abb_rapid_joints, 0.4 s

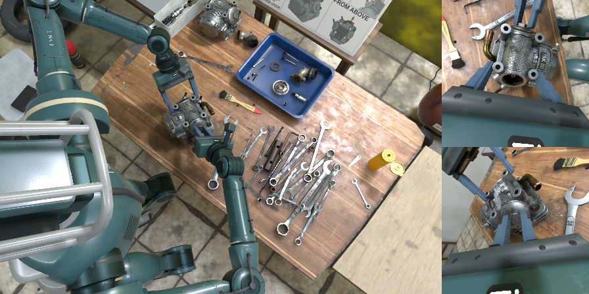R joints 67 9 -90 90 100 -35 170, 356 202 89, -20 82 -54, 91 -6 -42, 21. L joints 21 99 -43 122 120 -49 112, 331 311 100, 12 -55 -83, -97 -23 1, 82. Torso joints 257. Base. Camera 290 -184 1098, 11 30 -95, 96 -29 2
T_ROB_R: MoveAbsJ [67.0,9.5,-90.5,90.1,100.1,-35.5,169.9], vmax, fine, tool0;
T_ROB_R: g_MoveTo 20.9;
T_ROB_L: MoveAbsJ [21.2,98.7,-43.0,121.7,120.3,-49.2,112.3], vmax, fine, tool0;
T_ROB_L: g_MoveTo 82.5;
Set_torso [256.8];
Set_base [0.0,0.0,0.0];

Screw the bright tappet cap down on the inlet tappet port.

T_ROB_R: MoveAbsJ [65.4,9.7,-88.5,90.2,98.4,-37.2,139.7], vmax, fine, tool0;
T_ROB_R: g_MoveTo 35.2;
T_ROB_L: MoveAbsJ [21.1,98.6,-43.1,121.5,120.2,-49.2,112.2], vmax, fine, tool0;
T_ROB_L: g_MoveTo 69.8;
Set_torso [258.1];
Set_base [0.1,0.1,0.0];
